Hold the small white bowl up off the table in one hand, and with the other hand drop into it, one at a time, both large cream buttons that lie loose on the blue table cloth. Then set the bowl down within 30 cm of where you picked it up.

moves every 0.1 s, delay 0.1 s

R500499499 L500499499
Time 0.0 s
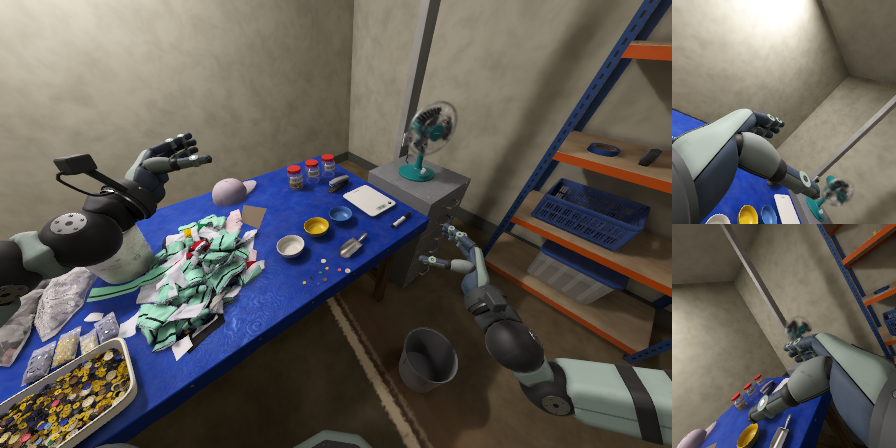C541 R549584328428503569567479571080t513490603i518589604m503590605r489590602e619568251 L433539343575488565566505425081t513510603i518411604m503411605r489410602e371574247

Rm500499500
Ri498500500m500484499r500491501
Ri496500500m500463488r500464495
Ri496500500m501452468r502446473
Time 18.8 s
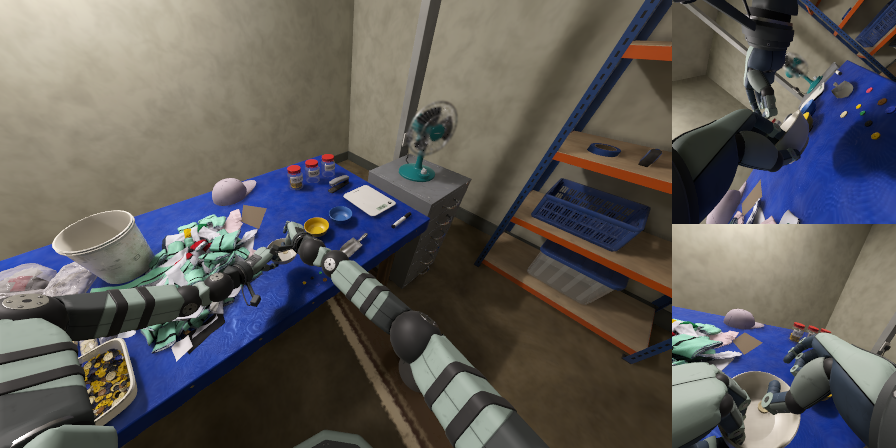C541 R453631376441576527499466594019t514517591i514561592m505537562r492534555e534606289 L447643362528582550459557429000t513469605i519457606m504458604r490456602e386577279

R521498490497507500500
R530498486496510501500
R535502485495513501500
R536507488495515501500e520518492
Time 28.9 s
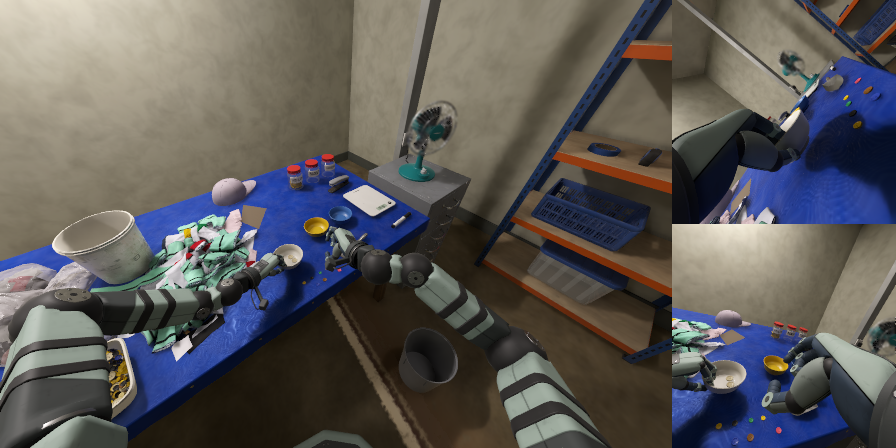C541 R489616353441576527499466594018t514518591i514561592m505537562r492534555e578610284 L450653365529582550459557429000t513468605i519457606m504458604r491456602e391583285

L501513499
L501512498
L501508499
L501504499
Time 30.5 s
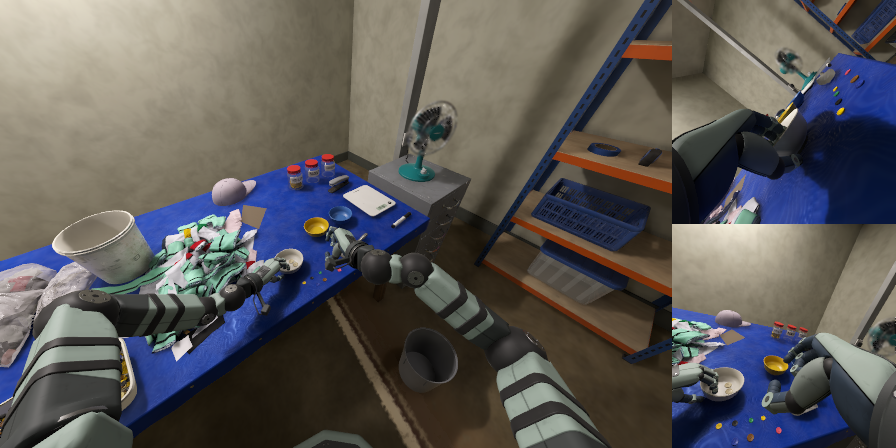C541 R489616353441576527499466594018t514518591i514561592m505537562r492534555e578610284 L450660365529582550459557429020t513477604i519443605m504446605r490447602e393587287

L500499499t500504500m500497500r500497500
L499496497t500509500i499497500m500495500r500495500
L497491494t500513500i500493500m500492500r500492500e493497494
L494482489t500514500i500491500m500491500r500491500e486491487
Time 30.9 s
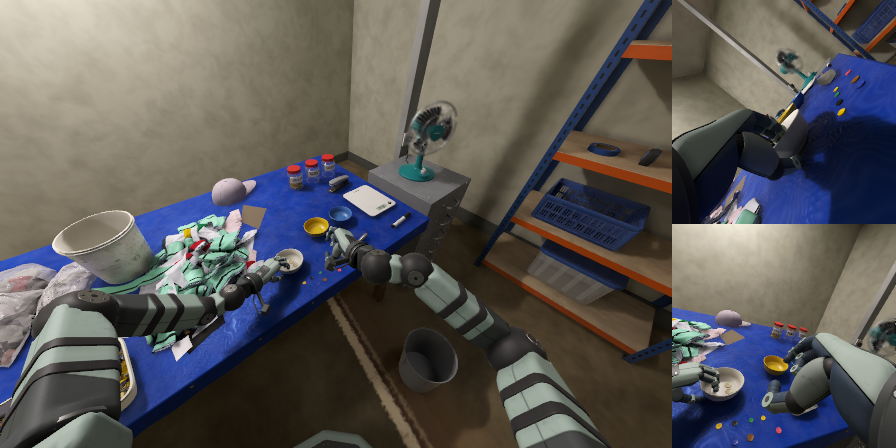C541 R489616353441576527499466594018t514518591i514561592m505537562r492534555e578610284 L450659364528582550459557429026t513480604i518441605m504441605r490441602e393586287

R501499498 L492475485t500507500
L490471484t500501500
L489470484
L486464484
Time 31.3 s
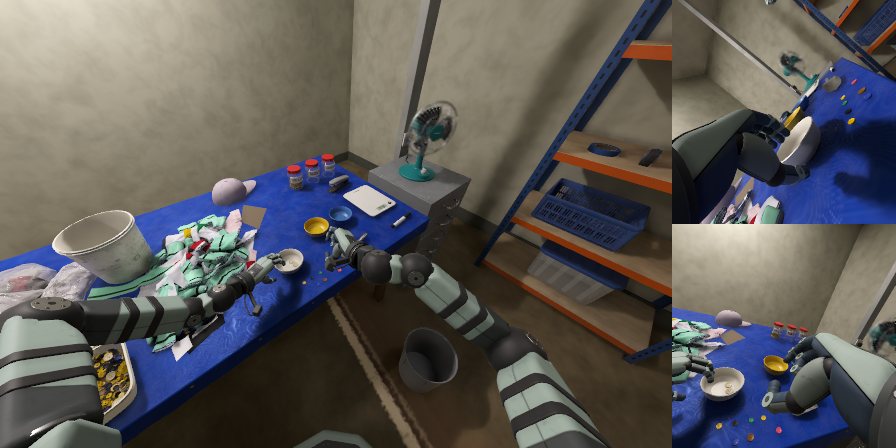C541 R489616352441576527499466594018t514518591i514561592m505537562r492534555e578610284 L446651359528582550459557429046t513491604i518433605m504433605r490432602e386581280

L484461483
L484462483
L487467485
L491476489
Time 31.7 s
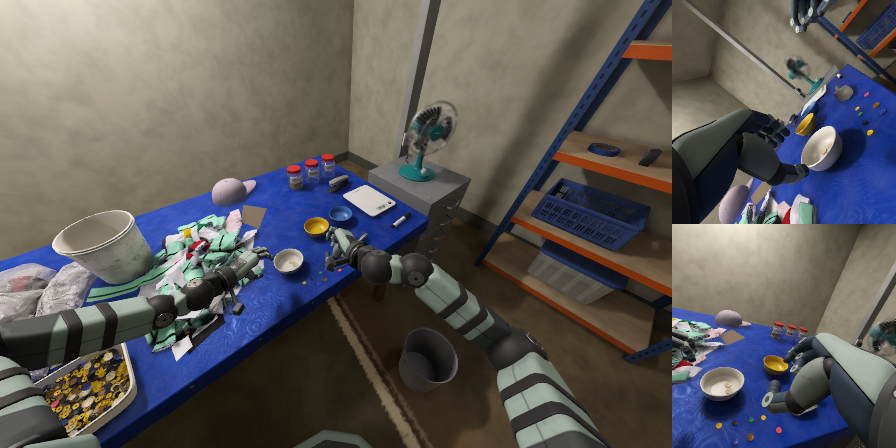C541 R489616353441576527499466594018t514518591i514561592m505537562r492534555e578610284 L440636353529582550459558429045t513490604i518432605m504432605r490432602e377576265

L494485493
hold
L500497499
hold
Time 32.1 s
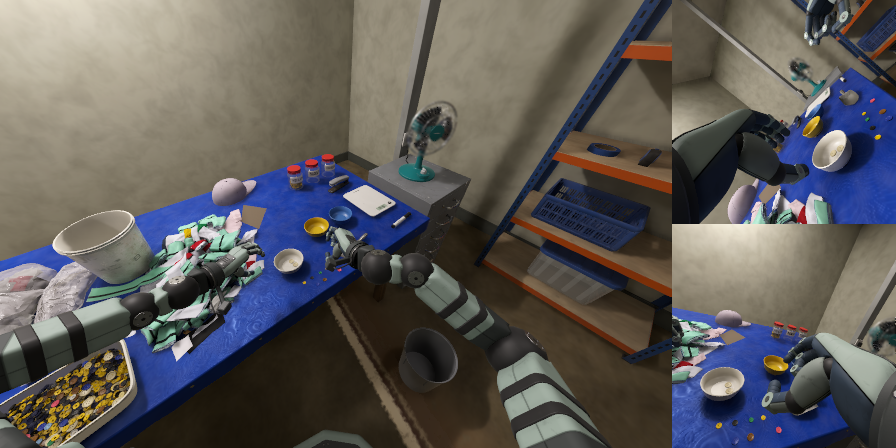C541 R489616353441576527499466594018t514518591i514561592m505537562r492534555e578610284 L437629350529582550459557429045t513490604i518432605m504432605r490432602e374576257

hold
hold
hold
hold
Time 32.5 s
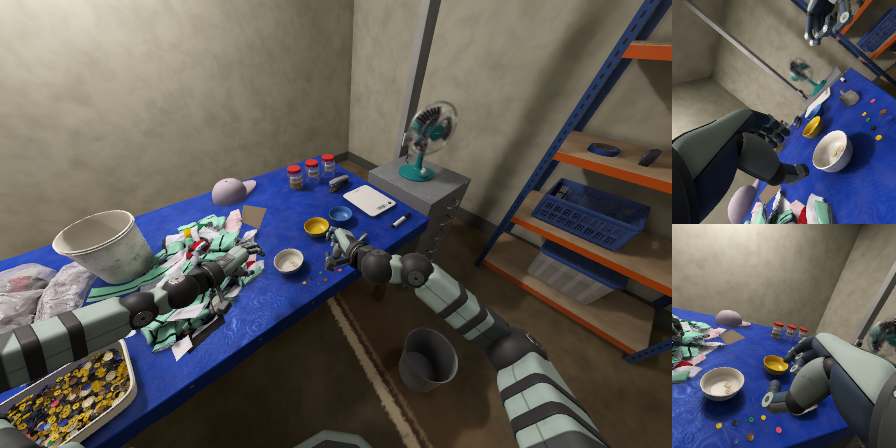C541 R489616353441576527499466594018t514518591i514561592m505537562r492534555e578610284 L437629350529582550459557429045t513490604i518432605m504432605r490432602e374576257

hold
hold
hold
hold
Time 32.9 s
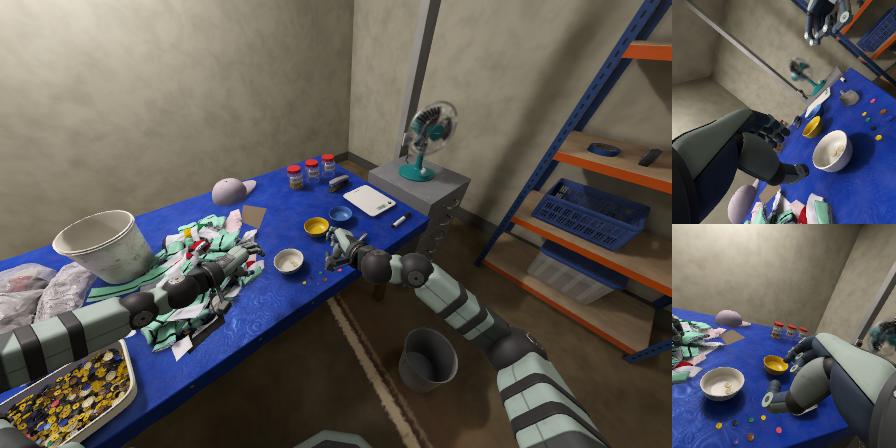C541 R489616353441576527499466594018t514518591i514561592m505537562r492534555e578610284 L437629350529582550459557429045t513490604i518432605m504432605r490432602e374576257

hold
hold
hold
hold
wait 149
done
